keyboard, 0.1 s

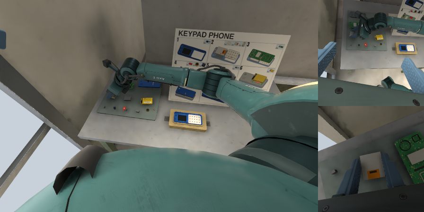R -224 457 434, -59 79 18, 29 0 96, 35. L -240 68 167, 27 68 68, 94 -3 -35, 110. Base. Head -25 52. Camera 487, 0 79 62, 100 0 0

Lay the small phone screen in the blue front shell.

R> d2 r8 s1 x4
